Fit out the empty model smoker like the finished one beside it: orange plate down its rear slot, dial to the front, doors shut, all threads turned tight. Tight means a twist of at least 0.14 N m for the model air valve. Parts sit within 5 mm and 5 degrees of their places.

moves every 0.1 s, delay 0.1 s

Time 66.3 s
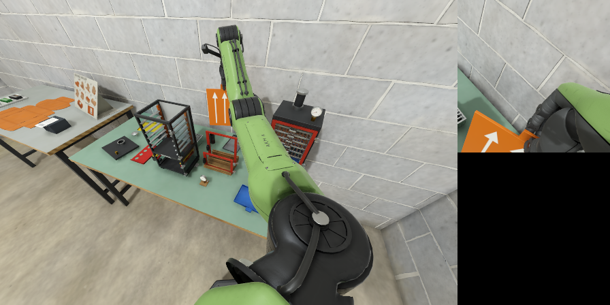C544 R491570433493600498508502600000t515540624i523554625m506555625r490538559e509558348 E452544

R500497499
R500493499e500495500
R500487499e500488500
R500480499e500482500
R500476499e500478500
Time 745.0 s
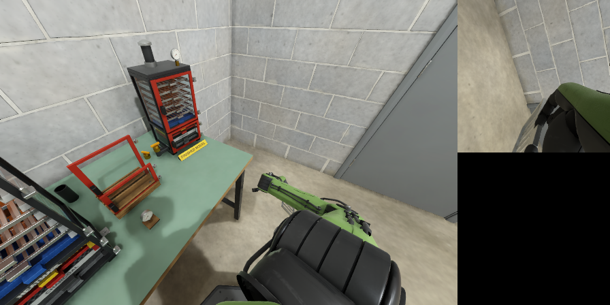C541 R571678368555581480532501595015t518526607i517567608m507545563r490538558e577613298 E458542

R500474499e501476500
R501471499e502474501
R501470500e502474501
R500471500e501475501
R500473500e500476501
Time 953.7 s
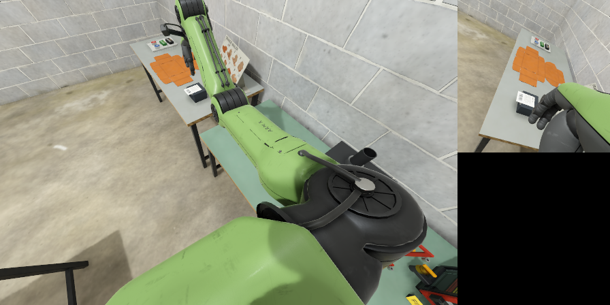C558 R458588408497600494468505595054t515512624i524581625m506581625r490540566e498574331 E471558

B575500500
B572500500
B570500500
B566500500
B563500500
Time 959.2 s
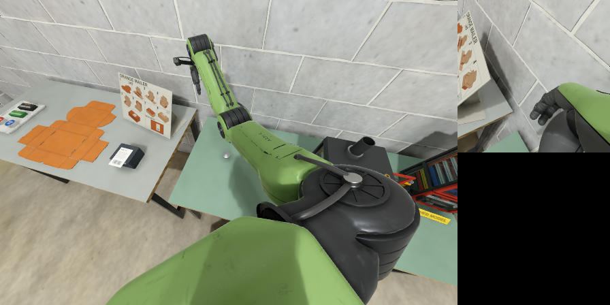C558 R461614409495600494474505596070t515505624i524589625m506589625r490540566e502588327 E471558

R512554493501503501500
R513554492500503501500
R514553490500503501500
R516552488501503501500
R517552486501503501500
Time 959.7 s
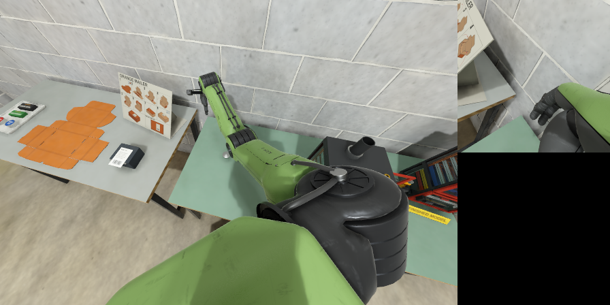C558 R467641405494600495479503598070t515505624i524589625m506589625r490540566e509603319 E471558

R518551484501503501500
R518549481500503501500
R519548479501503501500
R520547478
R521547477501502500500
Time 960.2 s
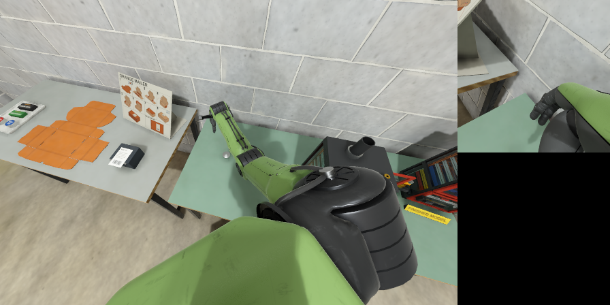C558 R476667397492600497485502599070t515505624i524589625m506589625r490540566e517616308 E471558

R522545475500502501500
R522544473500502501500
R522540471501502501500
R522537472
R518528477
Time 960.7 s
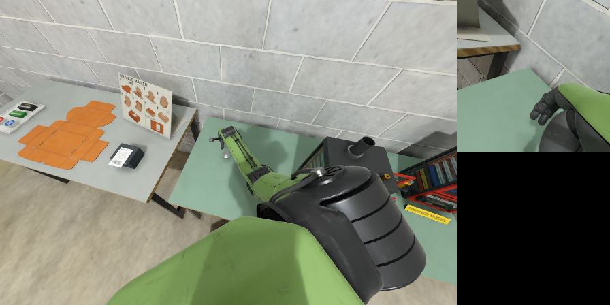C558 R487690384491600499488500599070t515505624i524589625m506589625r490540566e526626295 E471558

R512519484500501500500
R506510492
R503505496
hold
hold
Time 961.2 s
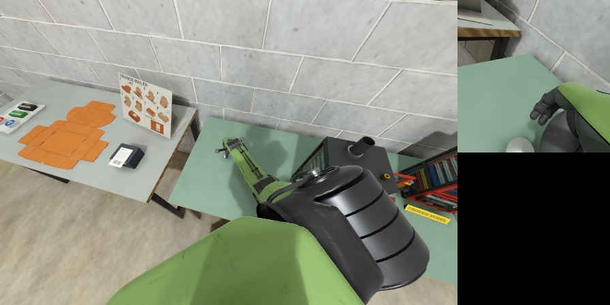C558 R493699377490599499489500599070t515505624i524589625m506589625r490540566e531629289 E471558

R500500500
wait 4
R499500500
hold
hold
hold
R501505501
R501510502
R501514502
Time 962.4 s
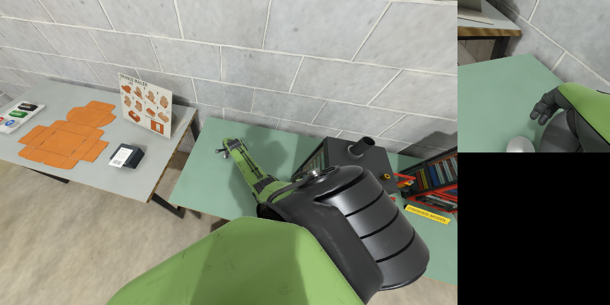C558 R493700377490600499489500599070t515505624i524589625m506589625r490540566e530629290 E471558

R500514502500500501500
R500515500
R500514500
R500513499
R500512498500500501500
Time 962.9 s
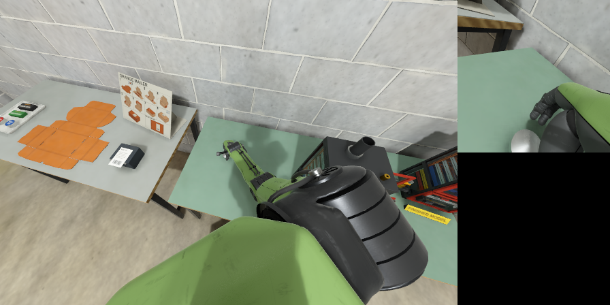C558 R493707377489599499489500599070t515505624i524589625m506589625r490540566e528627293 E471558

hold
R500502500
hold
hold
Rt500506500i500495500m500496500
Rt500507500m500495500
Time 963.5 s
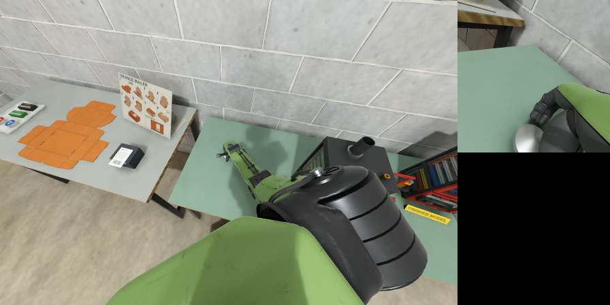C558 R493710377489599499489500599070t515505624i524589625m506589625r490540566e527626294 E471558

Ri500495500m500495500
Rt500505500i500495500m500495500
Rt500504500i500495500m500495500
Rt500504500i500495500m500495500
Rt500504500i500495500m500495500
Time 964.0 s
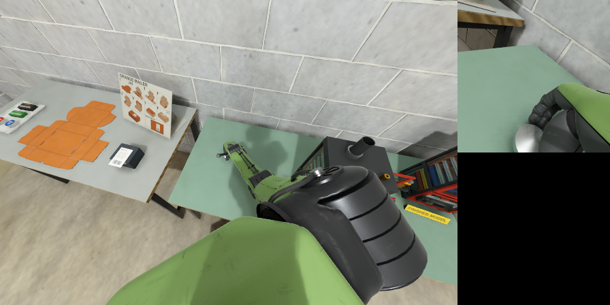C558 R493710377489599499490500599053t515513624i524581625m506581626r490540566e527626294 E471558

Rt500504500i500495500m500495500
Rt500504500i500495500m500495500
Rt500499500i500500501m500499500
Rt501511498i500496499m500495498r500500499
Rt502524495i499490498m500490497r500500497
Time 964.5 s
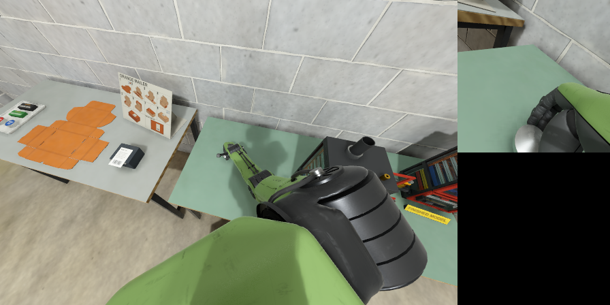C558 R493710377489599499490500599046t515515624i524576626m506576626r490540566e527626294 E471558

Rt503532491i498485496m499485495
Rt502530492r500500497
Rt502531492i498484497m500483495r500500497
hold
Rr500500497
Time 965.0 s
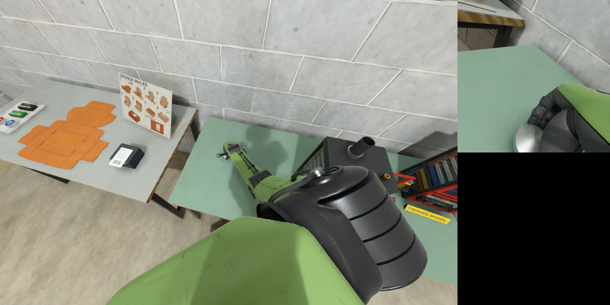C558 R493710377489599499490500599042t515518624i523574625m506575625r490540561e527626294 E471558

Rr500497498
Rm499484495
hold
hold
hold
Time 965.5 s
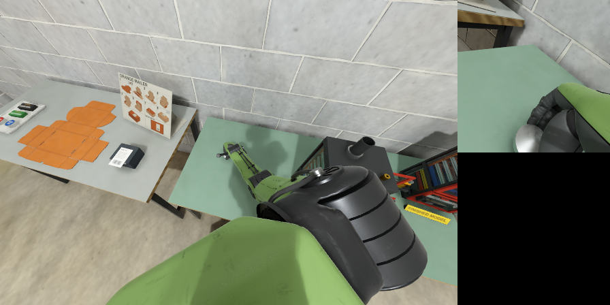C558 R493710377489599499490500599042t515518624i523574625m506575625r490537559e527626294 E471558

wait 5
R500495501500500500500
R500489502
R500483502500500499500
R500481501
R500480499
R500480499
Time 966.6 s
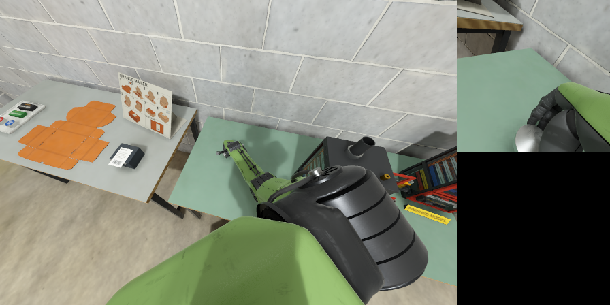C558 R493705377490599499490500599042t515518624i523574625m506575625r490537559e529627292 E471558

R500482499500500499500
R501485498
R500491499
hold
hold
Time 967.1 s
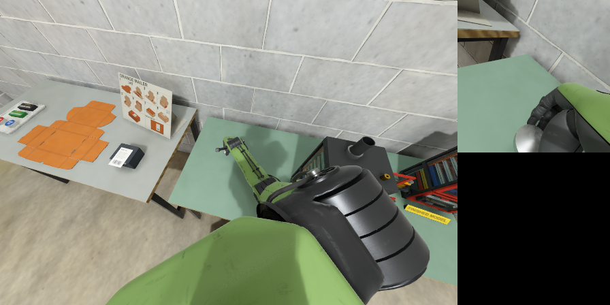C558 R493697377491600499490500599042t515518624i523574625m506575625r490537559e531629289 E471558

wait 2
R500499499 E501498
E502481
E505452
E508420
E510401
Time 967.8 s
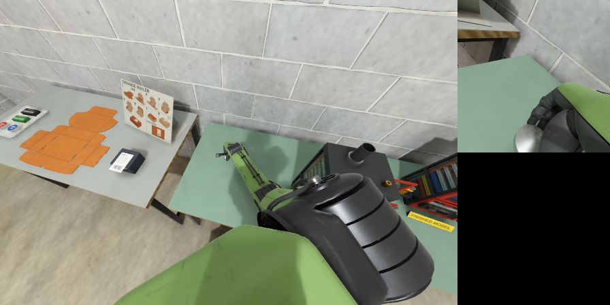C554 R494698376491600499490500600042t515518624i523574625m506575625r490537559e532630288 E472555

E510403
E507427
hold
hold
hold
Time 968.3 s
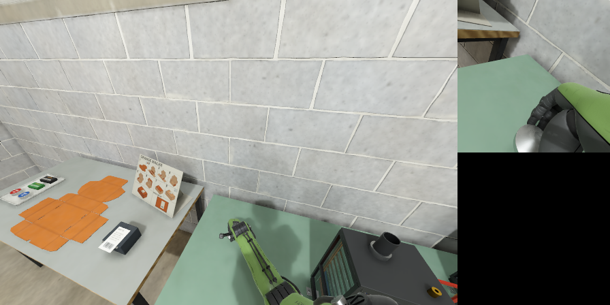C530 R500707371491600499494500600042t515518624i523574625m506575625r490537559e534639282 E474530

hold
hold
hold
R499498502
R497491508
R494481517
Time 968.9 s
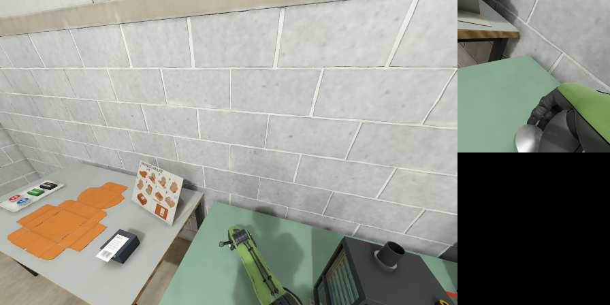C528 R500707372491600499494500600042t515518624i523574625m506575625r490537559e534639282 E474529

R491469526500500499500
R489460531
R489454532501501499500
R489452531
R490450530
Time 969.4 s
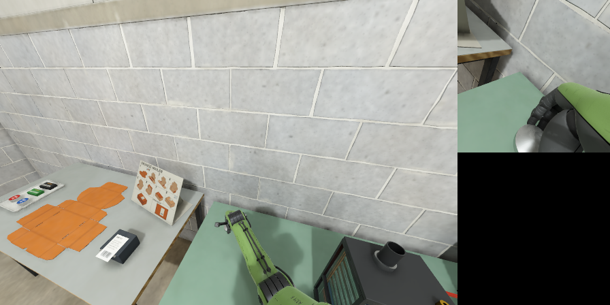C529 R495689386492600500495499600042t515518624i523574625m506575625r490537559e530634292 E474529

R490449528500501499500
R491448525
R492447523
R493446521
R494445519
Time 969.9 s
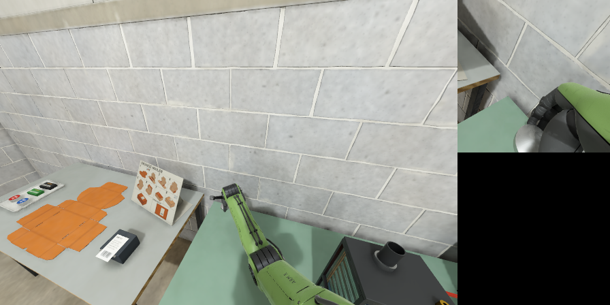C528 R491663399493600500496500600042t515518624i523574625m506575625r490537559e524624305 E474529

R495444516500501500500
R496443514
R497442512
R498442510
R499442507499500500500
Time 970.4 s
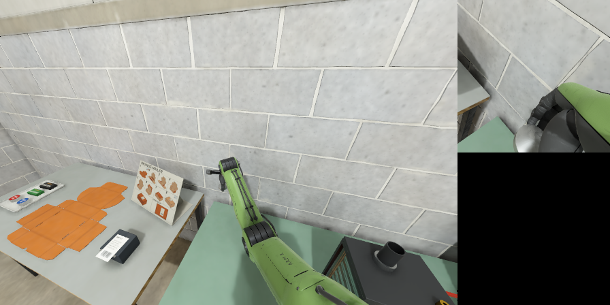C528 R488634407493600500497499600042t515518624i523574625m506575625r490537559e520612317 E474529

R500442504
R500442502
R501442500
R502443498500500501500
R503446496
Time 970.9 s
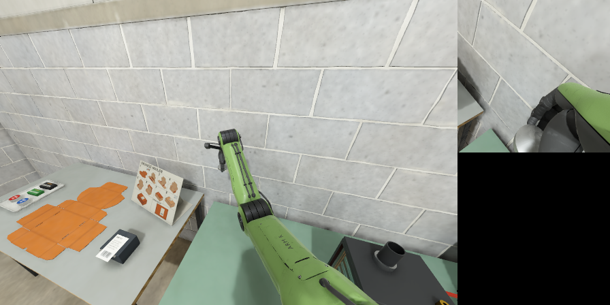C528 R488604408493600499497500600042t515518624i523574625m506575625r490537559e516596325 E474529

R502456495499500501500
R502468495
R501484497
hold
R500500500
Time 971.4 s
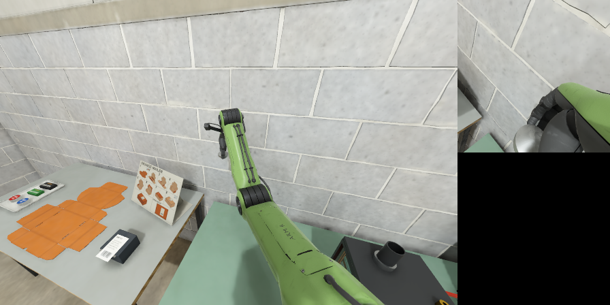C528 R489588406492600499497501600042t515518624i523574625m506575625r490537559e515585330 E474529

hold
hold
B495500496
B485500488
B473501478
R504496496 B463501469
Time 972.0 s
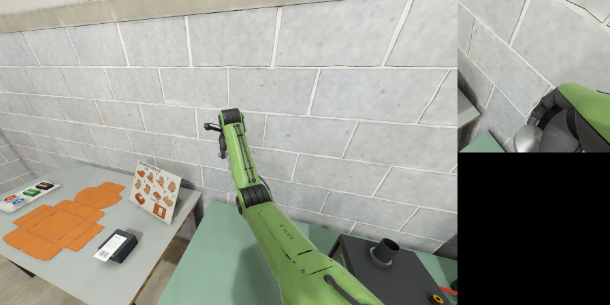C529 R490588406492600498497502600042t515518624i523574625m506575625r490537559e515585329 E474529

B453502462
B445502456
R500499498 B438503450
B434503447
B430504444
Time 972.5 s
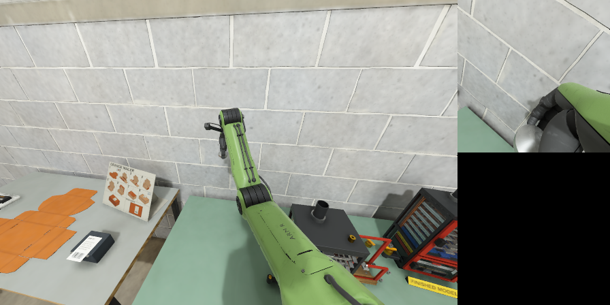C529 R490588406492600498498501600042t515518624i523574625m506575625r490537559e511585332 E474529

R501498498 B429504443
B429504443
B431503446
R498500500500500500500 B435503449
R498500500 B441503452
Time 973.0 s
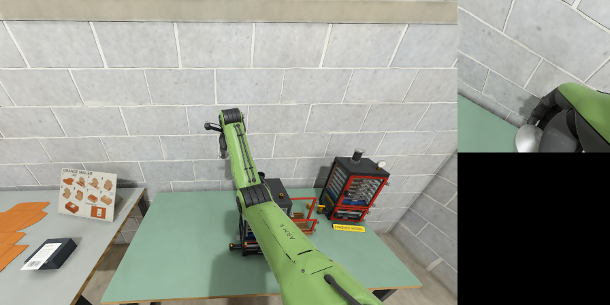C528 R490588407492600499498501600042t515518624i523574625m506575625r490537559e511585333 E474529

B448502458
B457502466
B467501474
R497501502 B478501482
R496502502 B489501493
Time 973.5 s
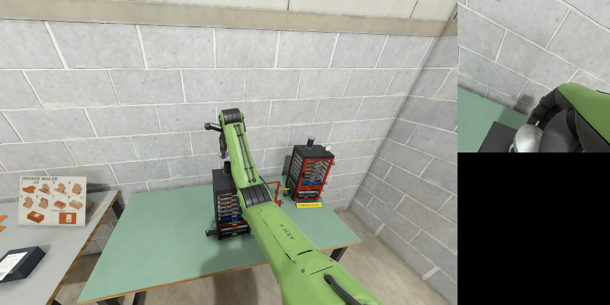C528 R490587407492600499498501600042t515518624i523574625m506575625r490537559e513585332 E474529

hold
hold
hold
hold
R501498498
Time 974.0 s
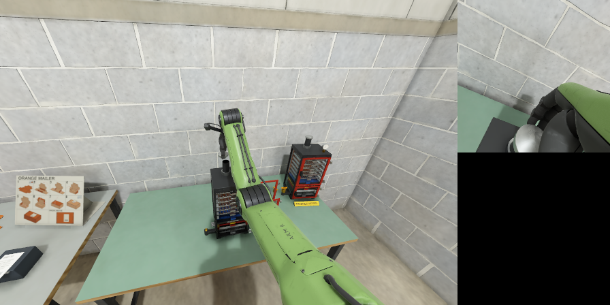C529 R489588406492600498498501600042t515518624i523574625m506575625r490537559e515585329 E474529

hold
hold
hold
R501504507 B500500500
R502508513
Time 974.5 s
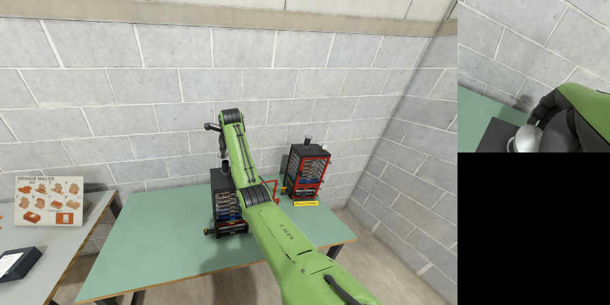C529 R489588406492600499498501600042t515518624i523574625m506575625r490537559e515585329 E474529

R503512520500501500500
R504515522
R504514519
R503510513
R502505507
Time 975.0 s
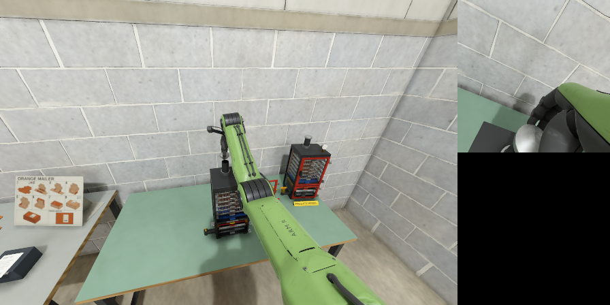C529 R491594416492600498498502600042t515518624i523574625m506575625r490537559e516581331 E474529

hold
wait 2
R500500500
hold
R500500500500501501500
R500504499501502501500
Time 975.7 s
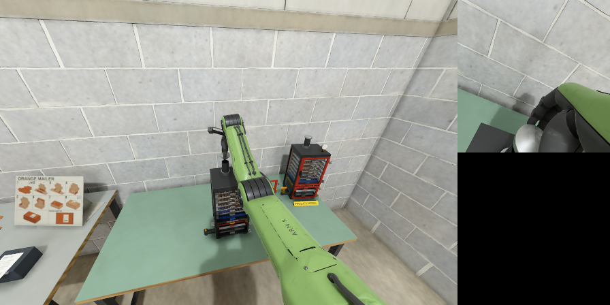C528 R491596417492600499499501600042t515518624i523574625m506575625r490537559e516580331 E474529

R501508499501504502500
R501510499501504502500
R501508500501504502500
R500506500
hold
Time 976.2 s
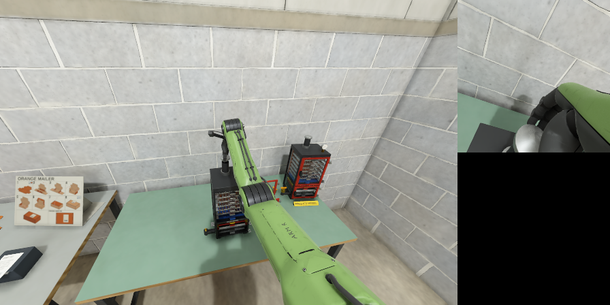C528 R491599417488599501505500600042t515518624i523574625m506575625r490537559e517584330 E474529

hold
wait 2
R500500499
R500502499
R500504499
R500505499
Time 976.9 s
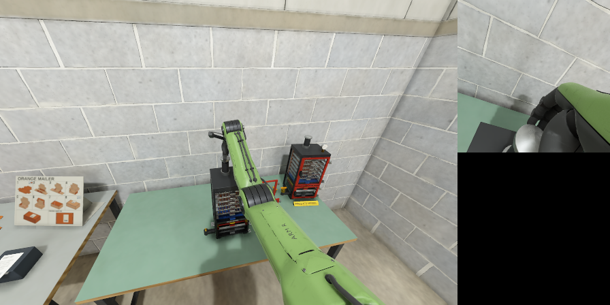C528 R491600417488599501505500600042t515518624i523574625m506575625r490537559e517585330 E474529

R500505499
hold
R500501500
hold
hold
hold
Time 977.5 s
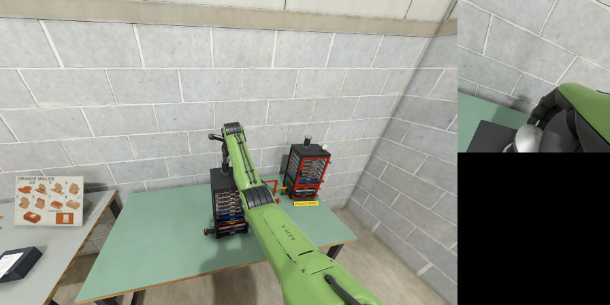C528 R491602417489599501505500600042t515518624i523574625m506575625r490537559e517587329 E474529

R500502500
R500504500
R500504499
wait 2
Rt502524495i499488498m500488497
Rt500508499i500496499m500496499
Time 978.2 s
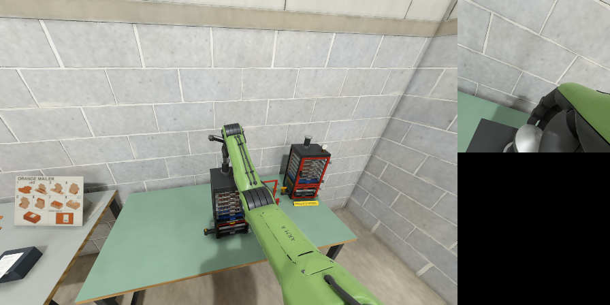C528 R492604417489599501505500600042t515518624i523574625m506575625r490537559e517588329 E474529

Rt500499500i500501500m500501500
Rt500498500i500502500m500502500
Rt500497500i500503500m500503500
Rt500497500i500504500m500504500
Rt500490500i500511500m500511500r500501503
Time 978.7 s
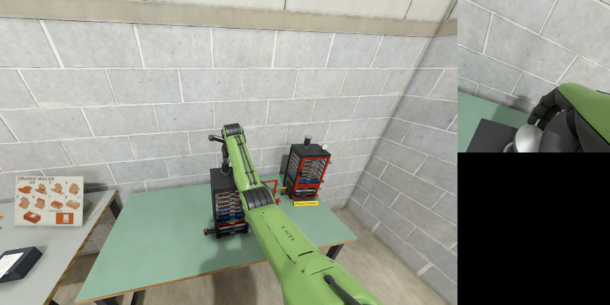C528 R491604417489599501505500600049t515514624i524578625m506578625r490537559e517588329 E474529

Ri500509500m500508500r500501504
Rt500494500r500501504
Rt500499500m501501500r500502504
hold
Rr500501502
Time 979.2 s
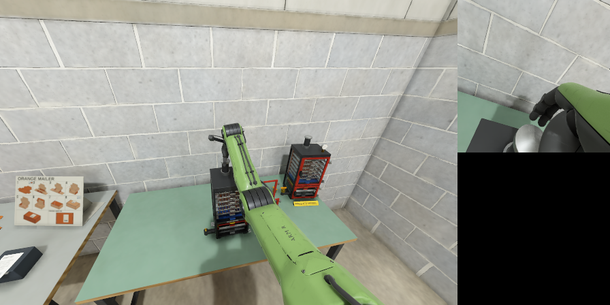C528 R491603417489599501505500600066t515506624i524587625m506587625r490539564e517588329 E474529

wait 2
R500493500
R500485500
R500478500501500501500
R500477500
R500479500
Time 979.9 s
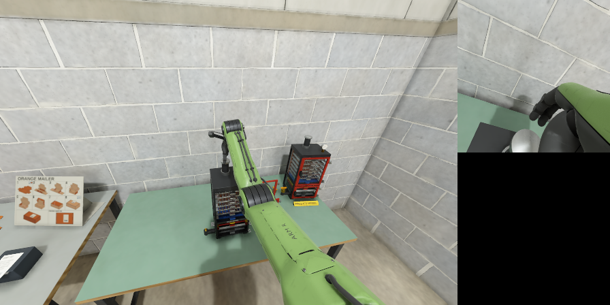C528 R491599417488599501505499600066t515506624i524587625m507587625r490540566e517585330 E474529

R500483500
R500491500
R499496500
hold
hold
hold
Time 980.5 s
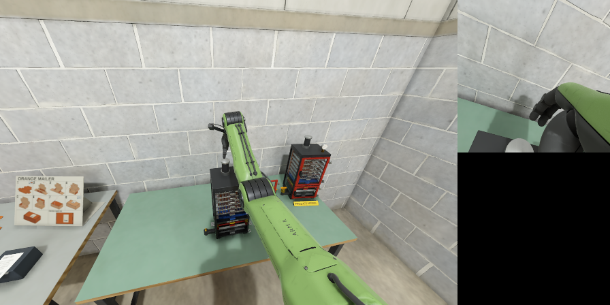C528 R491592417487599502505499600066t515506624i524587625m507587625r490540566e516580331 E474529

E501502
E505519
E511548
E518580
E523600
E523598
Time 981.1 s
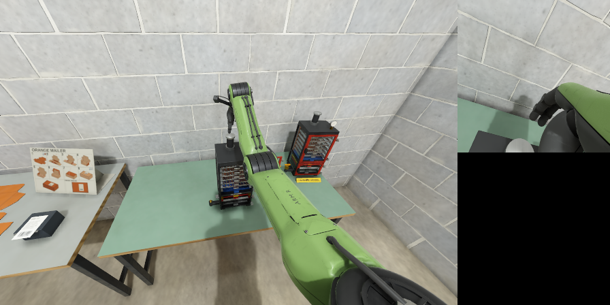C540 R500587419487599502509499600066t515506624i524587625m507587625r490540566e521576332 E477540

E517574
hold
hold
hold
hold
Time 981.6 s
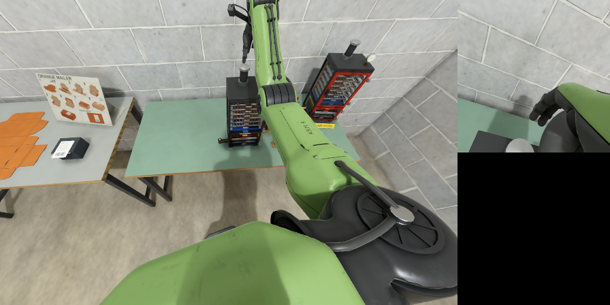C558 R515581422488599503517499599066t515506624i524587625m507587625r490540566e529570333 E481558

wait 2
R498500500500500500500t500501500i500499500m500499500
R490498502502499501500t500509500i500491500m500491500
R480496504505498503500t500512500i500488500m500488500
R476495505506498503500t500511500i500488500m500488500
R477496504505498503500t500510500i500495500m500495500
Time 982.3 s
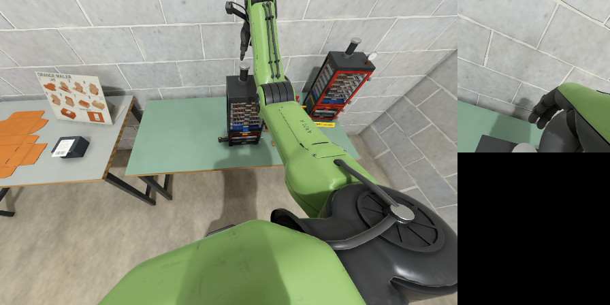C558 R511580423486599506516496599051t515513624i524579626m507580626r490540566e527570333 E481558

R486497502503499502500t500503500i500495500m500495500
Rt500503500m500496500
R500500500m500498500
Rt501510498i499495499m500495498r500501499
Rt500502500i500498500m500498500r500500501
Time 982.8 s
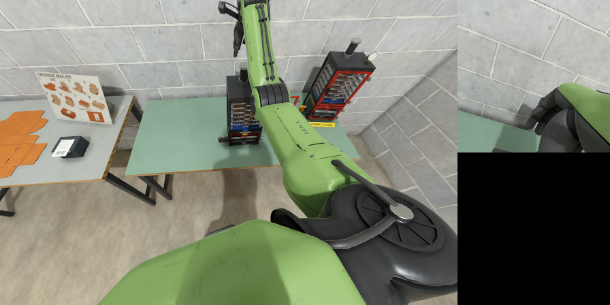C558 R505579424483598510514492599035t515522625i524571626m507571625r490540566e525571333 E481558

Ri500501500m500501500r500500501 B493500495
Rm500502501 B482500486
Ri500501500 B468501475
R504496494t500499500 B457501466
B446502458
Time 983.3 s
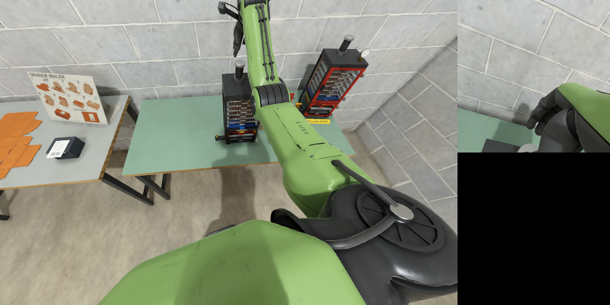C558 R505580424483598510514493599032t515524624i524571625m507570625r490540566e526571331 E481558

R501497496 B439503453
R500499499 B434503448
B432503448
B433503449
B438503451
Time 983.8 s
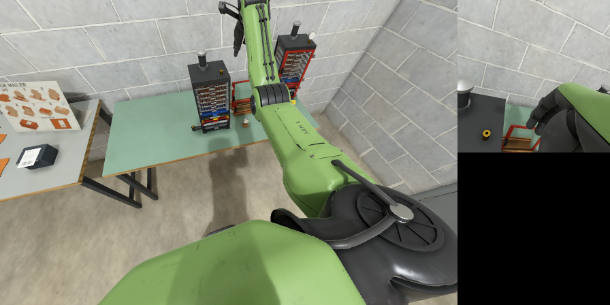C558 R505579424483598510514492599032t515523624i524570625m507570625r490540566e525571332 E481558

B445502457
B454502464
R497502503500500500500 B465501473
B478501483
R497502502
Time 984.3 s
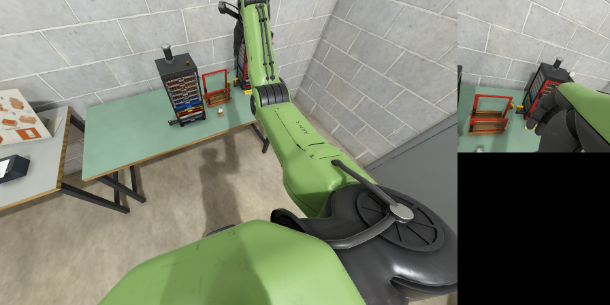C558 R505579424483598511514492599032t515523624i524570625m507570625r490540566e524571334 E481558

B504500498
B516500498
B526500496
R500502503 B536500495
B545500493
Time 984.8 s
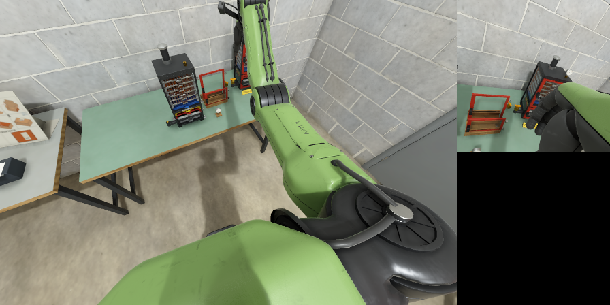C558 R505579424482598511514492599032t515523624i524570625m507570625r490540566e525571333 E481558

B553500492
B559500492
B565500493
B570499493
B572499492
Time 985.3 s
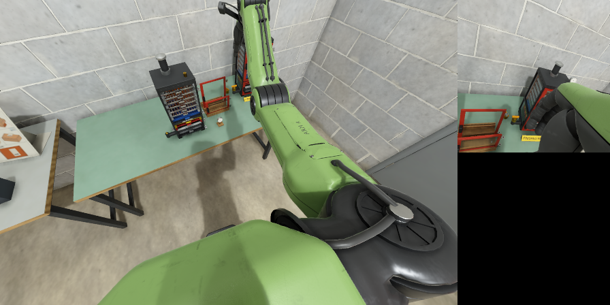C558 R505579424482598511514492599032t515523624i524570625m507570625r490540566e525571333 E481558

B573499493
B573500495
B571500495
B567500494
B562499493
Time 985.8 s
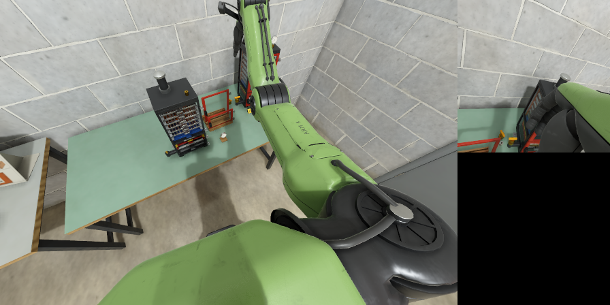C558 R505579424482598510514492599032t515523624i524570625m507570625r490540566e525571332 E481558

B556499494
B548500496
B539500498
B530500498
B520500498
